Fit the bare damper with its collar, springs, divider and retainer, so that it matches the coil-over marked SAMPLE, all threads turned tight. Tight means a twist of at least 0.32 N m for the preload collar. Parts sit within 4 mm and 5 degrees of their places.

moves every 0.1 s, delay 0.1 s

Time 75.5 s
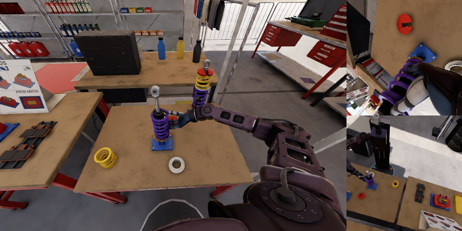C548 R494610346401483503484598509080t509496605i519594601m504587605r489592600l477593582e589580297 E483548

Rt504492497i499497502m499511497l500498501
Rm499511497
Rm499511497
Rm498512497
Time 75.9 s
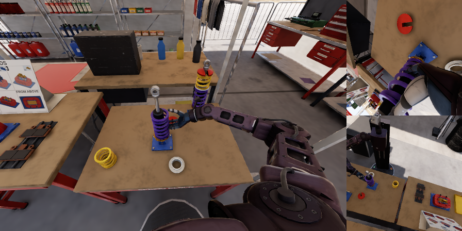C548 R494610346401483503483598509080t513485601i518593602m504591603r489595599l477592583e589580298 E483548

hold
Rm498512497
Rm498512497
R502503497m498512497
R510503497m498512497
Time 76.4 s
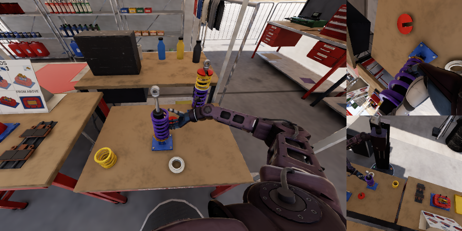C548 R494610346402483503483598509080t513485601i518593602m504592603r489595599l477592583e589580298 E483548

R517507498499498499500
R520512498498495497500
R515518499496491495500m500506497
R506523499495487494500m501502498
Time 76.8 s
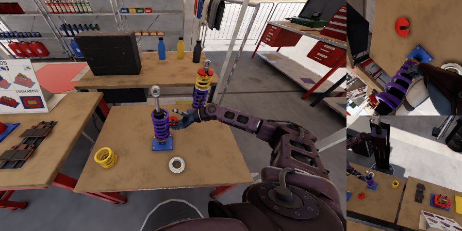C548 R500612346401484500484598508080t513485601i518593602m502599602r489595599l477592583e591580295 E483548

R497521500496487494500m501493502e482505514
R491516498497490495500m501492503
R488509497498494497500m501493502
R489504497
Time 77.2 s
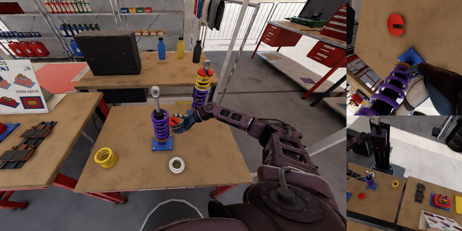C548 R500621345402491485491600500080t513485601i518593602m503598602r489595599l477592583e585583299 E483548

R491501498500500499500
R491499498
R491499498
Rm500497501
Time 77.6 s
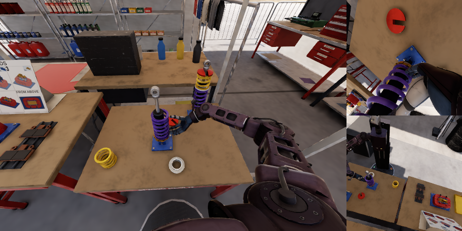C548 R496622344402493483493600499080t513485601i518593602m503596602r489595599l477592583e583584301 E483548

hold
hold
R502498499
R508494500
